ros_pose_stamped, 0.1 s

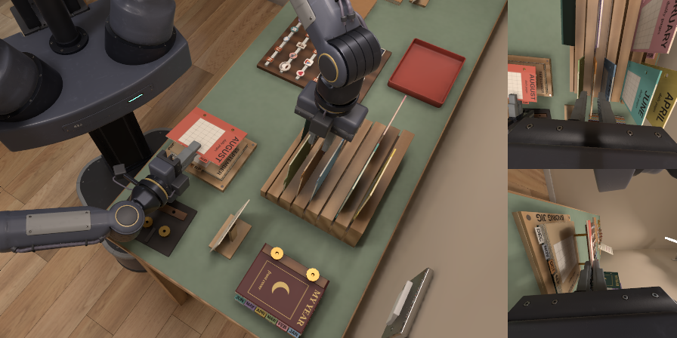R 346 112 883, -40 90 -14, -6 13 99, 2. L 540 295 1002, -5 -3 -100, 91 40 -5, 18. Base. Camera 827 -42 1654, -41 26 -87, 56 83 -1
right_pose: {position: {x: 0.3464, y: 0.1125, z: 0.8835}, orientation: {x: 0.158, y: -0.740, z: -0.640, w: 0.136}}
right_gripper: {position: 0.0019}
left_pose: {position: {x: 0.5397, y: 0.2953, z: 1.0021}, orientation: {x: -0.545, y: -0.838, z: 0.024, w: 0.013}}
left_gripper: {position: 0.0180}
base: {forward: 0.0000, left: 0.0000, turn_left: 0.000}

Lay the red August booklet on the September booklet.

right_pose: {position: {x: 0.3458, y: 0.1129, z: 0.8744}, orientation: {x: 0.161, y: -0.755, z: -0.622, w: 0.133}}
right_gripper: {position: 0.0000}
left_pose: {position: {x: 0.5385, y: 0.2950, z: 0.9713}, orientation: {x: -0.545, y: -0.838, z: 0.022, w: 0.012}}
